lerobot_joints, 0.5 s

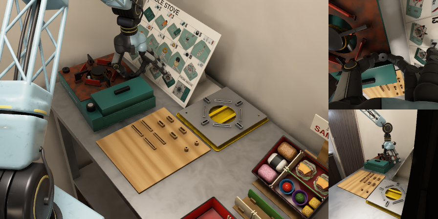R joints -30 51 -12 84 13 47 56, 774 284 95, -1 -1 -100, 73 -68 0, 21, tips 0 -24 176, 30 116 164, 0 20 177, -30 117 163. Torso joints 589. Camera -116 -457 969, 61 41 -68, 56 -83 1
{"j1.pos": -29.9, "j2.pos": 51.1, "j3.pos": -12.5, "j4.pos": 84.1, "j5.pos": 12.7, "j6.pos": 46.7, "j7.pos": 56.0, "grip.pos": 14, "thumb_x.pos": 0.0, "thumb_y.pos": -24.4, "thumb_z.pos": 175.5, "index_x.pos": 30.3, "index_y.pos": 116.4, "index_z.pos": 163.8, "middle_x.pos": 0.0, "middle_y.pos": 20.3, "middle_z.pos": 177.3, "ring_x.pos": -30.3, "ring_y.pos": 116.6, "ring_z.pos": 163.4, "t1.pos": 589.2}

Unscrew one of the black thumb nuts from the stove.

{"j1.pos": -23.3, "j2.pos": 50.2, "j3.pos": -2.2, "j4.pos": 84.5, "j5.pos": 1.6, "j6.pos": 45.7, "j7.pos": 20.8, "grip.pos": 5, "thumb_x.pos": 0.0, "thumb_y.pos": -23.2, "thumb_z.pos": 174.8, "index_x.pos": 30.3, "index_y.pos": 111.4, "index_z.pos": 167.0, "middle_x.pos": 0.0, "middle_y.pos": 18.5, "middle_z.pos": 176.4, "ring_x.pos": -30.3, "ring_y.pos": 112.1, "ring_z.pos": 166.2, "t1.pos": 589.2}
